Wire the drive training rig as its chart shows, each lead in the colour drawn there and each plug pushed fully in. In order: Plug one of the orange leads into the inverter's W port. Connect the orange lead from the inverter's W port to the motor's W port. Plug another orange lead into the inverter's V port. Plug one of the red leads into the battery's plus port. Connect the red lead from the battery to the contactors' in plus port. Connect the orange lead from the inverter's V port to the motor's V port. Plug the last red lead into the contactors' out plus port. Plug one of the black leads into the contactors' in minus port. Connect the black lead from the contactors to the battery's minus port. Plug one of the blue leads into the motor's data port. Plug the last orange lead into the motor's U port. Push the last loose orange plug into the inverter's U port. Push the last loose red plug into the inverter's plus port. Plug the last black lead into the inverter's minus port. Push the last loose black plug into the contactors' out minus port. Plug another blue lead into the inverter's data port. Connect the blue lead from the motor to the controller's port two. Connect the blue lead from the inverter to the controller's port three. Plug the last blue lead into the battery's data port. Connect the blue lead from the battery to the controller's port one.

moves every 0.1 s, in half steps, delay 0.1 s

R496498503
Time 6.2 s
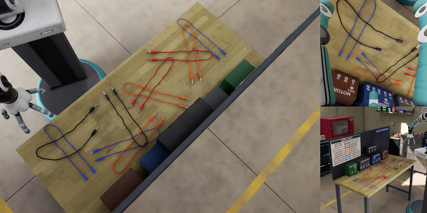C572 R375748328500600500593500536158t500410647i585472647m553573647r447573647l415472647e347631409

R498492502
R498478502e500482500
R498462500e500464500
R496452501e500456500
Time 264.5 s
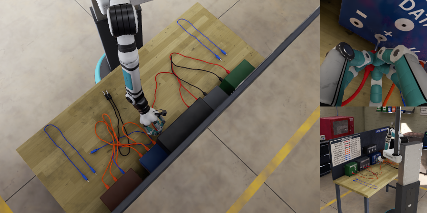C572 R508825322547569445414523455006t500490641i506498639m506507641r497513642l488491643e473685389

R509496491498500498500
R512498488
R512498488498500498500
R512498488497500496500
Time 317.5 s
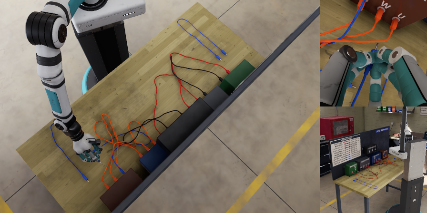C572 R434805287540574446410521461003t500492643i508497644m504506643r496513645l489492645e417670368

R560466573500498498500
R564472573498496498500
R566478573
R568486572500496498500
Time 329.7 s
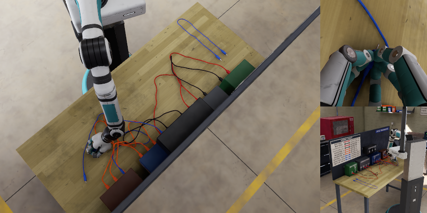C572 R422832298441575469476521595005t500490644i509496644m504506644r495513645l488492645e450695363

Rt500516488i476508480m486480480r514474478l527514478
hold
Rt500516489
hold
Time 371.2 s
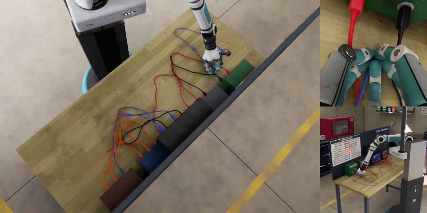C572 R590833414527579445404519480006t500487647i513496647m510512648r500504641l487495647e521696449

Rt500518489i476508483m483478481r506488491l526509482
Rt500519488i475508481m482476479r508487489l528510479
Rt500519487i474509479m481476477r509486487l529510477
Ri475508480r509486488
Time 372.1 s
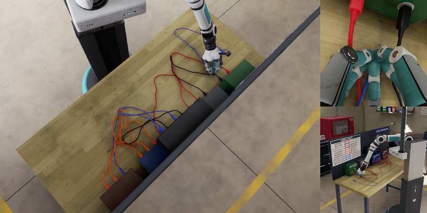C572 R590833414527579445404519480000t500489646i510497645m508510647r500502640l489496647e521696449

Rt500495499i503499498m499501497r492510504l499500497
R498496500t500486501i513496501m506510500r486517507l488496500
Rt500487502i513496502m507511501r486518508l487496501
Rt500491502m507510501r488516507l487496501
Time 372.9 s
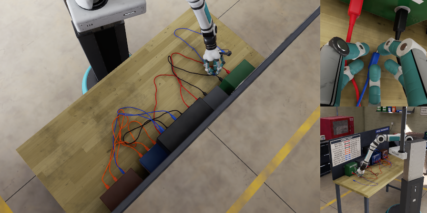C572 R590832414527579445404519480027t500476647i523493646m516521646r494512641l476492645e520695449

Rm501502501r482518509
Rm500501501r480519510l497500502
Rm499500501r479520510l498500502
R492512499m499499501r477521510l499500501
R489514498502498502500r476522510l500500501
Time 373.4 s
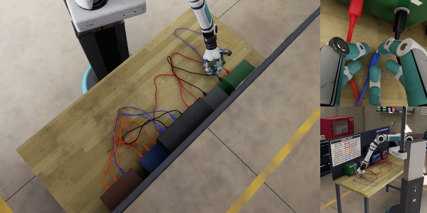C572 R590831414527579445404519480029t500476647i523493646m516523647r492515642l474491647e520694449

R489518496505496503500m500498500r474523510
R487522492507496503500m500498500r473525510l500501500
R486524490507496503500r471526511l501501500
R486526490507496505500m500498500r470528511
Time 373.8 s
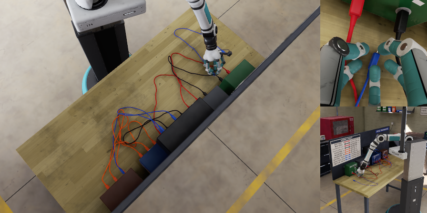C572 R590831414528580447404519479027t500476647i523493646m514521647r492513642l475491648e520693448

R486528490505496505500t500502500i499500500m499497500r482518510l502502500
R486528490t500505500i495501500m497495499r493507507l505503499
Rt500508500i492503500m496493499r497503506l508503499
Rt500510500i490503500m495492500r498501507l509504500
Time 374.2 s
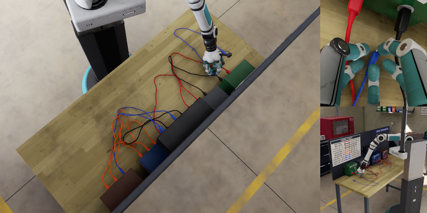C572 R589832413527583451404517477020t500478647i522493647m512518647r494509640l479492647e520693446

Rt500505500i495502500m498497501r493506508l503503501
R495512495500500500500t500505500i495502500m497497500r493506508l503503501
Rt500503499i496501498m497497498r492507507l502503499
Rt500510494i486504492m491488491r498499501l512506493
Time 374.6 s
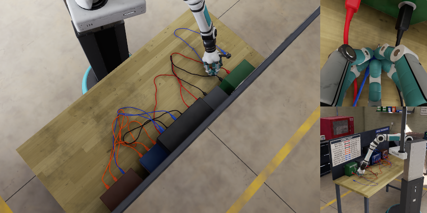C572 R589834413527583451404517477006t500486647i514496647m509512647r501503639l488493646e520694446

R495512495t500518489i477508484m484479483r504490494l522510484
Rt500520487i474509480m482476479r506488490l526511480
Rt500520487i474509479m482476478r507488490l526511479
Rt500515490i479508485m485481484r504492494l520508485
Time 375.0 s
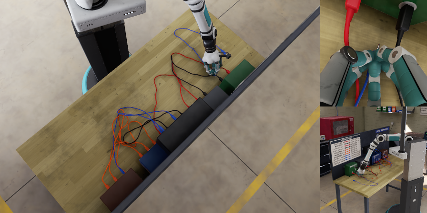C572 R589834413527583451404517477000t500490645i510496645m508509646r501501638l490496645e520694446

Rt500511494i484506490m488486489r501496499l515506490
Rt500507496i490504494m491490493r498500502l510504494
Rt500503498i495502497m494495496r495504505l505502497
Rt500504498m494494496
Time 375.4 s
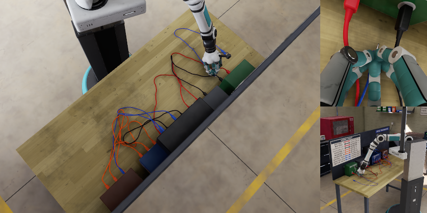C572 R589834412527583451404517477000t500490646i510496646m509510646r501501638l490496645e520694446

Ri493503496
Rt500506497i492503496m493493495r496503504l507503496
Rt500507496i491504495m492491494r497502503l508504495
Rt500508496i489504494m491490493r498501502l509504494
Rt500505497i493503496m494494495r495504504l506503497
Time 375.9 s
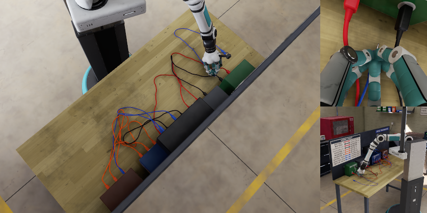C572 R589834412527583451404517477001t500489646i511496646m509510647r501501638l490496645e520694446

Ri494503496l505503497
hold
R494506499t500503498i496502497m495495496r494505505l504502497
R494496499t500495500i504499499m500502499r489512507l496499500
R493494497t500486501i513496501m506510500r484519508l487497501
R496496499t500484501i516495501m508512500r484521508l485496501
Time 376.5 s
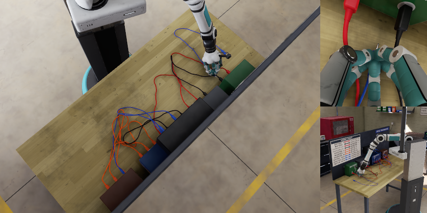C572 R589833412527583451404517477002t500488646i511496645m508511646r499502639l488495646e520693446

Rm509512501r484521508l485496501
Rm508510501r483521508l488497501
R492506499t500498500m506508501r482521508l491498501
Rm505506501r480521508l493499501
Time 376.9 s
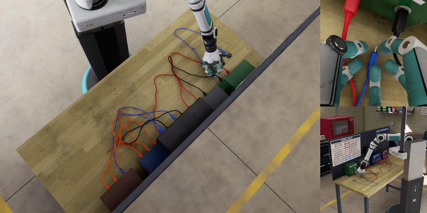C572 R589832412527583451404517477031t500472647i526491646m516522646r493514641l474491646e520692445

Rr479521509l495500501
Rm502503501r478521509l496501501
Rr477520509l498502501
Rm500501502r476521510l499502501
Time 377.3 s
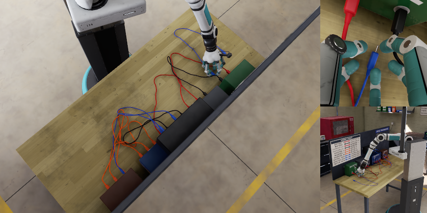C572 R589831412527583451404517477039t500472647i527491646m519526646r490520641l470489646e520691446

Rr475521510
Rm500500501r474521510l500502500
Rm500499500r473522509l501502500
Rm500499500r472522509l502502500
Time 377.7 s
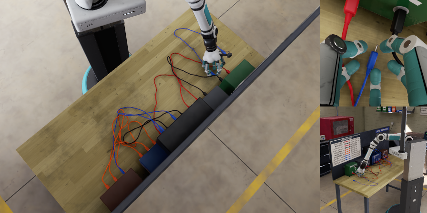C572 R589831412526583451404517477040t500472647i527491646m518526647r489521643l470491647e520691446

Rm500499500r470523509
Rm500499500l501501500
Rm500498500r469523509l501500500
Rr468522508l501499500
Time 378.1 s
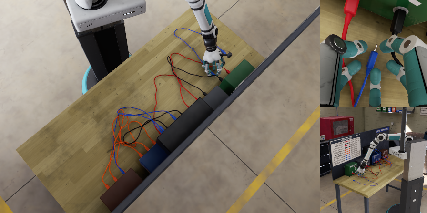C572 R589830412526583451404517477039t500472647i527491646m517525647r489521644l472492647e520691446

R491522495495496497500r467523508
R489526492491494491500m501498500r466523508
R489528492486492490500
R491524491484490488500t500501500m500498500r483509504l501501500
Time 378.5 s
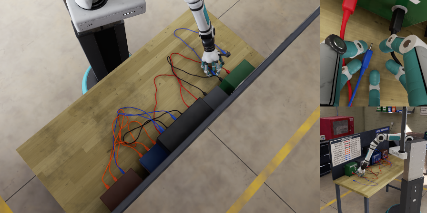C572 R588831412530580448405519473042t500472647i527490646m516523647r483526647l473490647e520692446

R491528491489494492500t500504500i497502500m497496500r498498501l504502500
R493526491495498495500t500508500i494503500m496494500r503493500l507504500
Rt500510500i491504500m495492500r503492501l507506500
Rt500511500i489505500m494491500r502492502l507507501
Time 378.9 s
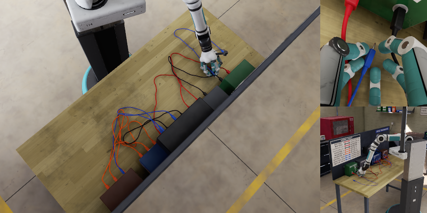C572 R588833412536575444407521468028t500477647i524491647m513518647r490518645l482489646e520694448

Rt500506500i488505500m497495500r502492502
Rt500506499i495503499m497494499r495502501l495503501
Rt500505499i495503499m498495499
Rt500505497i494502496m496493496r501494497l505507497
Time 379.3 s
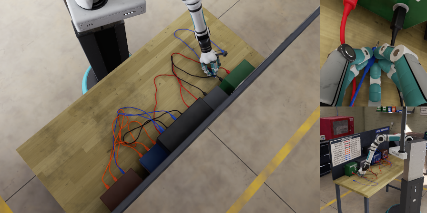C572 R588833411536575444408521468013t500486647i514495647m508513647r494513646l487490646e520695447

Rt500511493i485505490m491486489r508484492l515510491
Rt500517488i476508482m486479481r514476483l524514483
Rt500520486i474509479m484478479r516473478l528516478
hold
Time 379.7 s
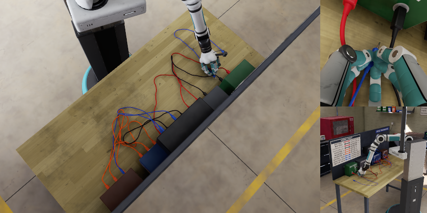C572 R588834411536575444408521468005t500489645i508496643m505506643r495512645l490491645e520695447

hold
R492502499i477509481
R485496506
R480486511500498500500
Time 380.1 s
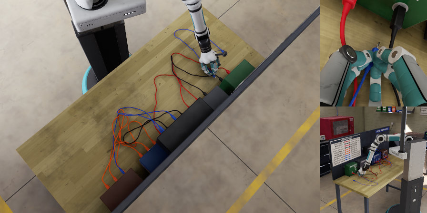C572 R587833411536574444408522469004t500490645i507497643m505506643r496512645l490491645e520695447

R476474514498496500500
R480456511498492500500
R486442504498488498500m485480480
R496432490498484498500
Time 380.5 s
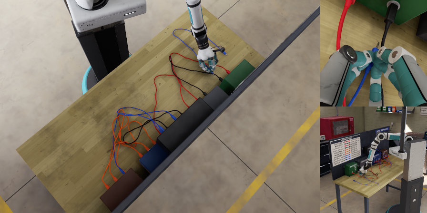C572 R583826414539574445409521464004t500490644i507497643m505506643r496512645l490492645e520687449

R505432479496482499500t500516489i479507484m487482483r513476481l524514481
R515444469497484496500t500513492i483506488m489485487r511478485l520512485
R523464466498488498500t500512493i484506489m490486489r510480486l519512486
R525484468498492498500r510479485
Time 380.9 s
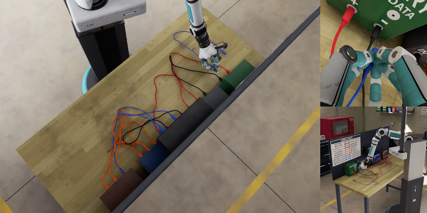C572 R586814409547572449415522453005t500490645i508497643m504507643r496513646l490492645e517675445

R521496476t500512492m490486488l519511486
R508502487500500500500
hold
hold
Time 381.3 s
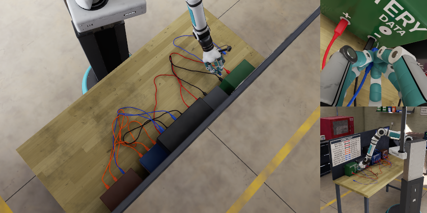C572 R590813404548572450416522451005t500490645i508497644m504506644r496513646l489492645e516675441

hold
R502492500500504498500
R508488499498508498500
R510488496498508498500
R510490496497508496500
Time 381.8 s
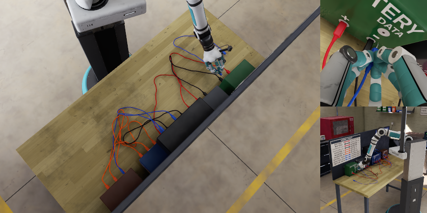C572 R591812404547571448415522453005t500490645i508497644m504506644r496513646l489492645e516675441

R507492495
R507496493
R505498491
R503498491
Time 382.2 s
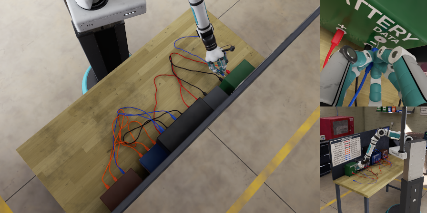C572 R594811403546570445413523456005t500490645i508497644m504506644r496513646l489492645e517676442

R503498493
R505496495t500513491i482506487m490485487r512478483l521512485
Rt500515489i480507484m488483484r513475480l523513482
Rt500517488i477508482m486481482r515473478l526514479
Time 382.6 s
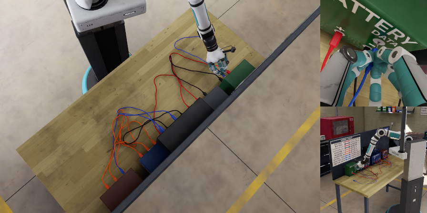C572 R594811402546570446413523456005t500490645i508497644m504506643r496513646l489492645e517677441

R503498493t500518487i476508480m486480480r516472476l527514477
hold
R503498495l527514478
R498498500
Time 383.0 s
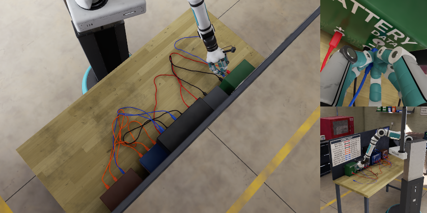C572 R594811402546570446413523456004t500491644i508497643m504506643r496513646l490492645e517677441

R493498505
R489498510
R486498512t500513492i483506488m490485488r511478484l520512485
R486496512t500511493i484506489m491486489r511479485l519511487
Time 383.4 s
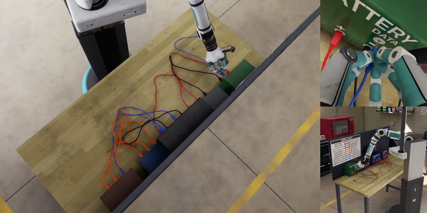C572 R593811402546570445413523456004t500491644i508497643m504506643r496513646l490492645e517676441

R488496512
Rt500512492l519511486
hold
hold
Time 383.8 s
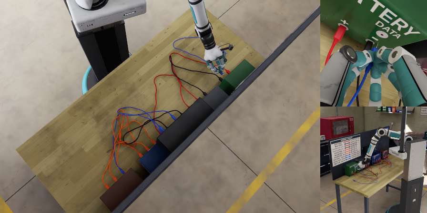C572 R591811405546570445413523456004t500490645i508497644m504506643r496513646l489492646e517675443

R496498501
R500496498
R505494493498500498500
R506494489
R506498489
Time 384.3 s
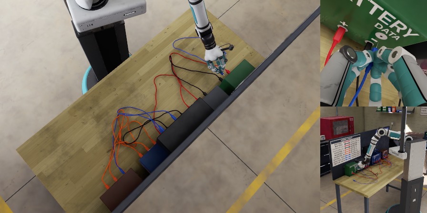C572 R592810404547569445413523456004t500490645i508497644m504506643r496513646l489492646e517675443

R507498491
R505498493
R503498495
R501498496
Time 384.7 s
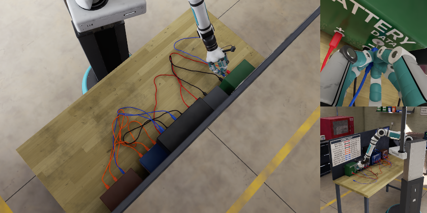C572 R594810402547569445413523456004t500490645i508497644m504506643r496513646l489492646e517676441

R501496496
Rt500513491i482506487m490485487r512478483l521512485
Rt500515490i480507484m488483484r513475480l523513482
Rt500517488i477508482m486481482r515473477l526514479
